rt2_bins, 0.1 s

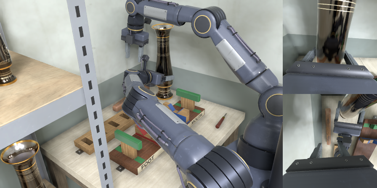R 660 -192 239, 15 1 -99, -98 -15 -15, 54. L 598 -328 115, -6 -96 -28, -100 6 0, 87. Camera -107 615 653, 59 -65 -48, -76 -65 -6

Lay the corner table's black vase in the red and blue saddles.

0 128 128 128 128 128 128 131 128 128 130 128 128 130 77
